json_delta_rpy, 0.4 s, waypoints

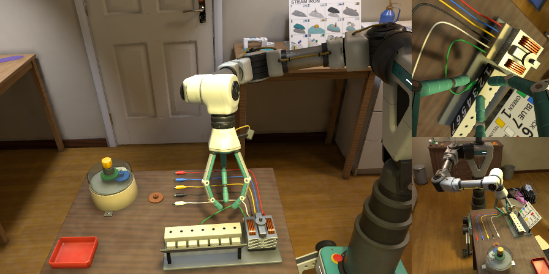R 509 147 90, -4 34 -94, -9 93 35, 31, tips 0 -26 199, 17 10 199, -18 10 199. Camera 506 773 719, 6 -83 -56, -100 -5 -4

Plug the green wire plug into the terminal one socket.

{"arm": {"position": {"x": 25.2, "y": -15.9, "z": -23.7}, "rotation": {"roll": -19.9, "pitch": -2.2, "yaw": 0.5}, "grip": 0.08, "thumb": {"thumb_x": 0.0, "thumb_y": 11.6, "thumb_z": -2.8}, "index": {"index_x": -12.0, "index_y": -7.0, "index_z": -4.6}, "middle": {"middle_x": 12.5, "middle_y": -7.1, "middle_z": -4.6}}}
